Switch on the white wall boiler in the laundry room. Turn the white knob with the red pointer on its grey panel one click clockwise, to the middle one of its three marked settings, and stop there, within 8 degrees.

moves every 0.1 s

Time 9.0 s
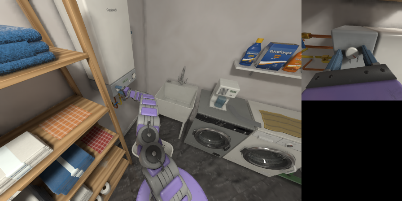C542 R420639446409500542490403479060e495609370

R507498496
R515498492
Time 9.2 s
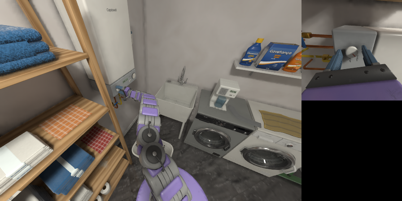C542 R422639445409500542490403479060e496609370

R524498487
R532498483
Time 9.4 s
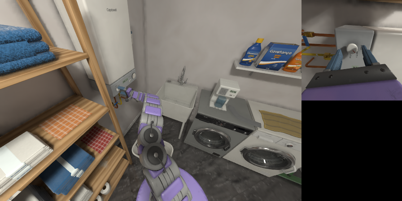C542 R428639442409500542490403479060e501607368

R537498481
R538499481
